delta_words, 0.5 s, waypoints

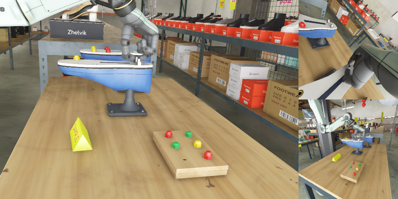R -28 137 859, 0 100 0, 75 0 66, 8, tips 22 37 129, 23 75 131, 8 53 86, -13 49 77. Base. Camera 297, 2 29 96, 100 -6 0

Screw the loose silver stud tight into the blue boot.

R right 0 ccw 2 close 1t500500500i500500500m500500503r500499503
